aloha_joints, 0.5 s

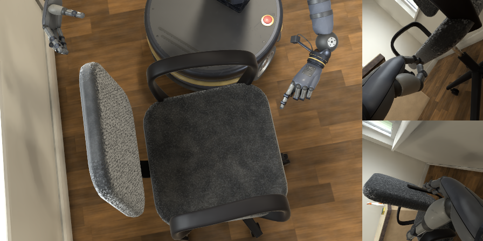R joints 15 24 4 123 -106 66 -97, 501 -126 767, 6 100 6, 92 -3 -39, 96, tips 15 -12 123, 21 106 124, 4 106 125, -13 107 122, -28 104 102. L joints -52 2 41 97 -40 43 51, 185 465 384, 61 17 -77, -79 6 -61, 0, tips 33 -78 95, 29 -110 122, 5 -40 64, -10 -38 59, -22 -37 55. Torso joints 357. Camera 880 701 2254, -22 -26 -94, -58 81 -9
[-0.906, 0.031, 0.724, 1.693, -0.703, 0.742, 0.898, 0.00, 0.033, -0.078, 0.095, 0.029, -0.110, 0.122, 0.005, -0.040, 0.064, -0.010, -0.038, 0.059, -0.022, -0.037, 0.055, 0.254, 0.419, 0.070, 2.155, -1.847, 1.155, -1.692, 1.00, 0.015, -0.012, 0.123, 0.021, 0.106, 0.124, 0.004, 0.106, 0.125, -0.013, 0.107, 0.122, -0.028, 0.104, 0.102, 0.357]

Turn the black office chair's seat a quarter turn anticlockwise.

[-0.905, 0.023, 0.700, 1.721, -0.721, 0.709, 0.899, 0.00, 0.033, -0.078, 0.095, 0.029, -0.111, 0.121, 0.005, -0.040, 0.064, -0.010, -0.038, 0.059, -0.022, -0.037, 0.055, 0.254, 0.419, 0.070, 2.154, -1.847, 1.155, -1.693, 1.00, 0.015, -0.012, 0.123, 0.021, 0.106, 0.124, 0.004, 0.106, 0.125, -0.013, 0.107, 0.122, -0.028, 0.104, 0.102, 0.356]
